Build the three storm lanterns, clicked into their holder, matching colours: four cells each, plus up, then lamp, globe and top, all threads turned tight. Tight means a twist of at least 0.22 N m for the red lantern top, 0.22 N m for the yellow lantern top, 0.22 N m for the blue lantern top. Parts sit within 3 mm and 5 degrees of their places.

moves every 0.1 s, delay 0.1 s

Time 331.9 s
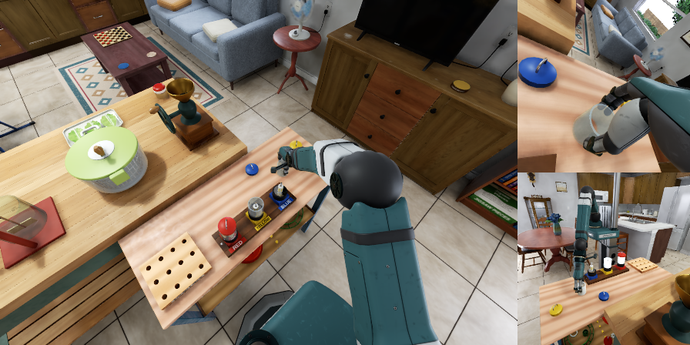C556 R518689383500600502487498599050t515512625i524577626m506577625e534573294 E550557

Rt500510499i500497499m500497499
Rt500511499i499496499m500496499
R500496500
R500489500t501511499i499494500m500494499
R500478498
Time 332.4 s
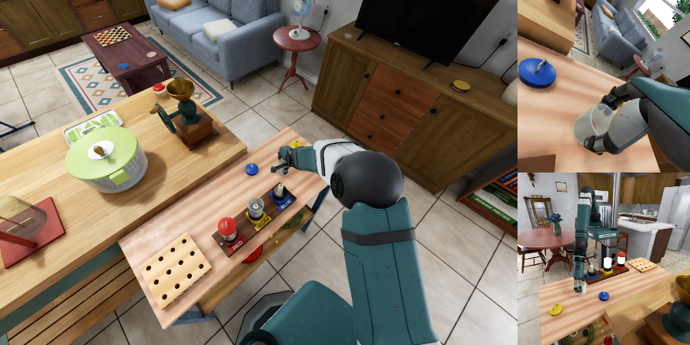C556 R518687383500600502487498599049t515514624i524578625m506578625e534571294 E550557

R499466495
R498458487500499500500
R496455476
R494456468500498500500
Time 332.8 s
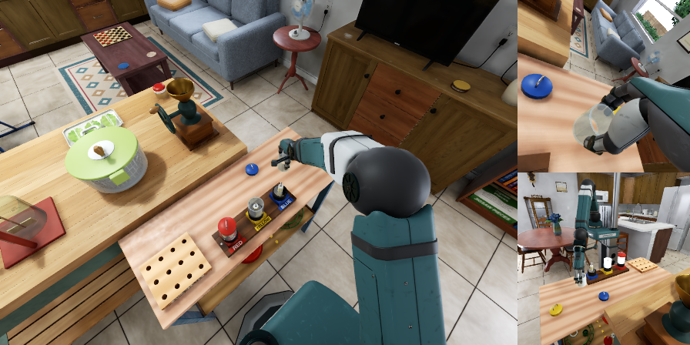C556 R517673379500600502486498599049t515514624i524577626m506577625e534562288 E550557

R493458462500497500500
R493460460499497500500
R493462460499497500500
R493469464
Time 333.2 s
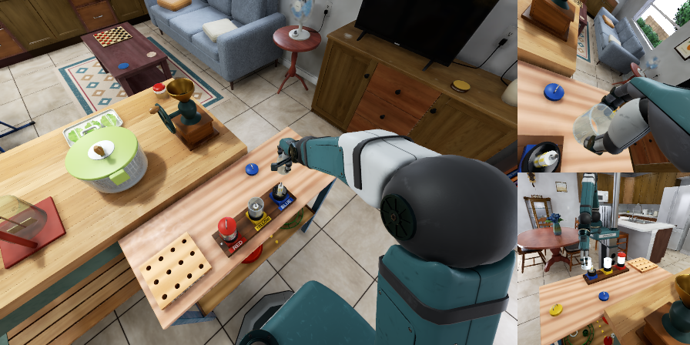C556 R515655363500600503482497598049t515514624i524577626m506577625e535546272 E550557

R494480470499498500500
R496496478
R497512486499499500500
R498523492
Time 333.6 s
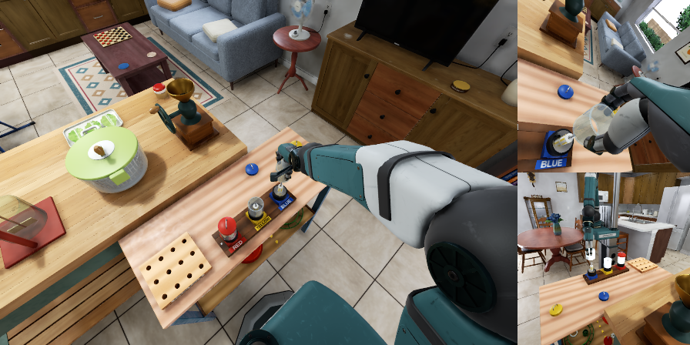C556 R513650351500600502480498598049t515514624i524577626m506577625e536538259 E550557

R499528497
R499529500
R500529500
R500526500
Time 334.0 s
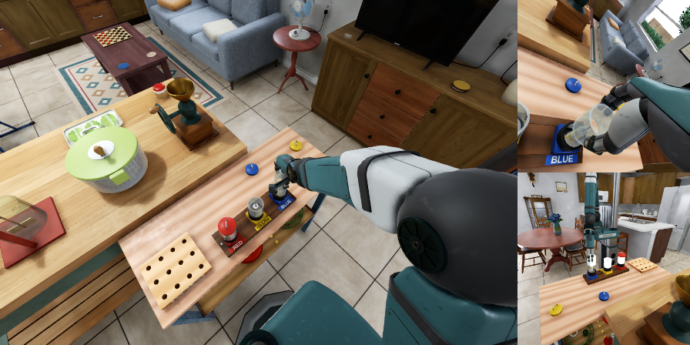C556 R512661350499600502479498598049t515514624i524577626m506577625e534541265 E550557

R500521500
R500513500
hold
hold
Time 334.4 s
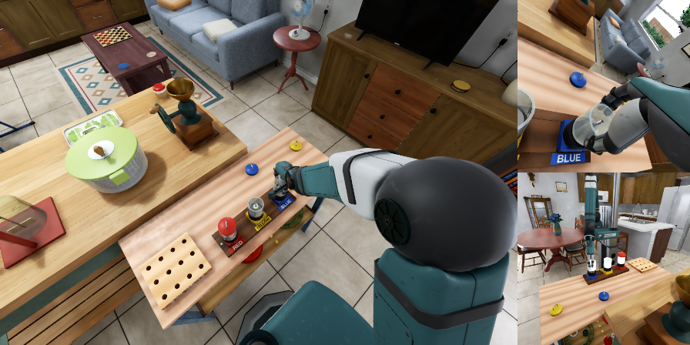C556 R512669350499600502479498598049t515514624i524577626m506577625e533545271 E550557

hold
R500501499
R500503499
R500504500
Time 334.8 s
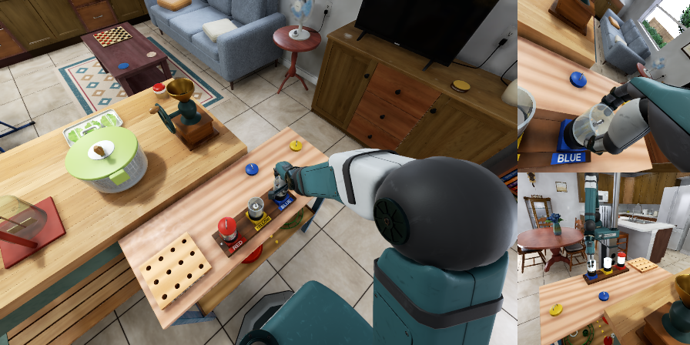C556 R512669350499600502479498598049t515514624i524577626m506577625e533546271 E550557

R501504501
R501504500
R500503500
R500503500
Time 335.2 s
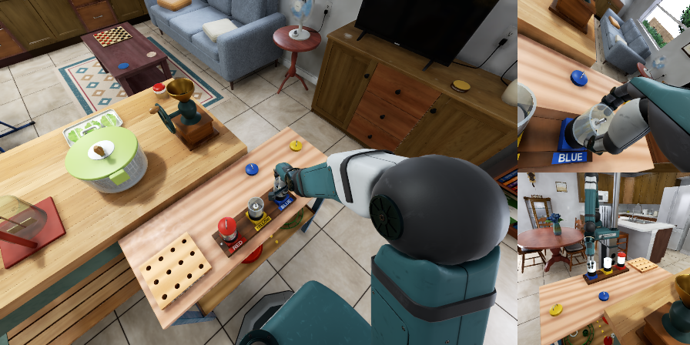C556 R512671350500600502479498598049t515514624i524577626m506577625e533546272 E550557

R500504500
hold
R500501500
hold
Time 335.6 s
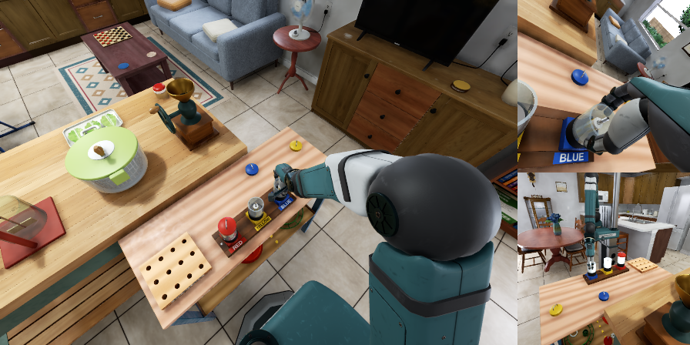C556 R512672350500600502479498598049t515514624i524577626m506577625e533547273 E550557

hold
Rt500506500i500497500m500497500
R500501500t500501500i500499500m500499500
Rt500498500i500502500m500502500
R500500499t500499500i500501500m500501500
R500494499t500498500i500503500m500503500
R500487500t500496500i500506500m500505500
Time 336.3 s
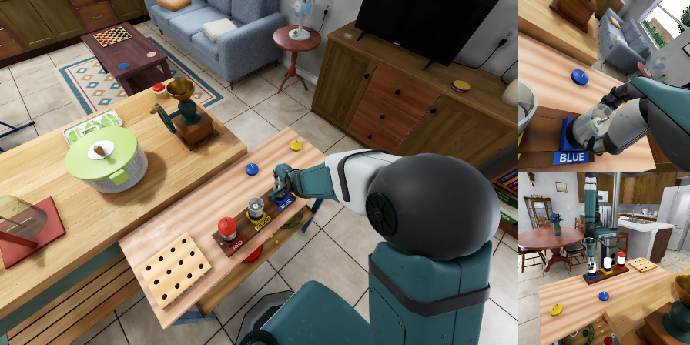C556 R512673350499600502479498598052t515512625i524579626m506579626e533547273 E550557

R500479501t500490500i500511500m500511500
R498474502500499500500t500493500
R493477508
R488485515500498500500
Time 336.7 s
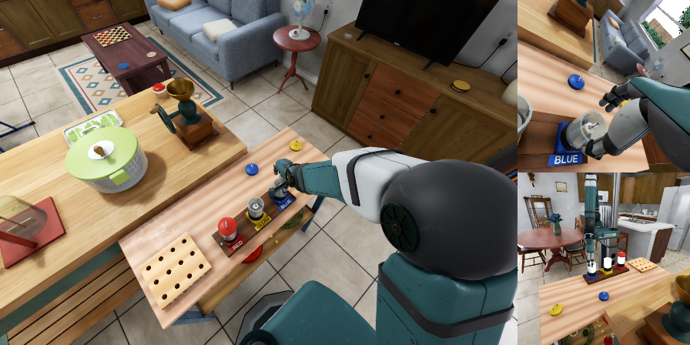C556 R512664350500600502479498598070t515504625i524589626m507588626e533543268 E550557

R481498525500497500500
R474509533500496500500
R470518537500496500500
R469524538500497500500
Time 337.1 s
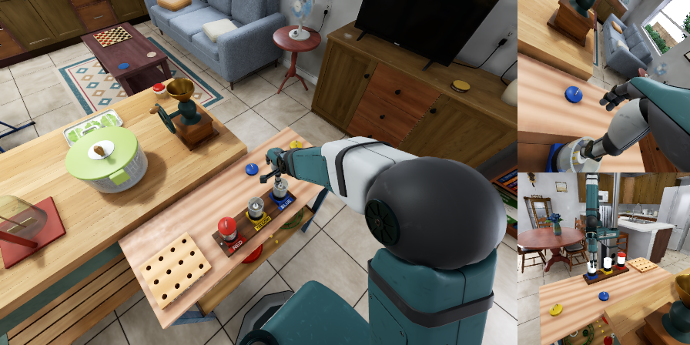C556 R504663360500600502475498597072t515503625i524590626m507590626e530547273 E550557

R470527537501497500500
R472527535501497500500
R474528531501497500500
R479527525
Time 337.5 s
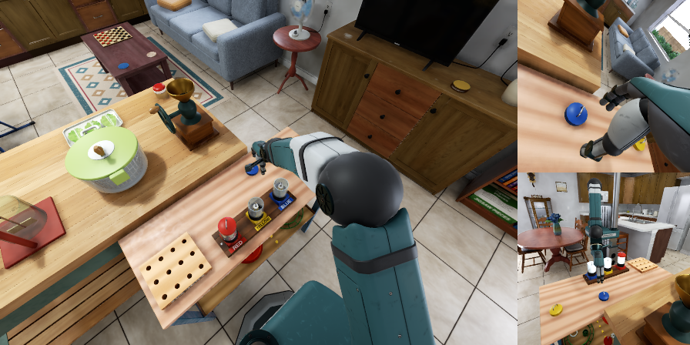C556 R491673376500600501470499595072t515503625i524590626m507590626e523563286 E550557

R487522516501499501500
R493515508
R497508503
hold
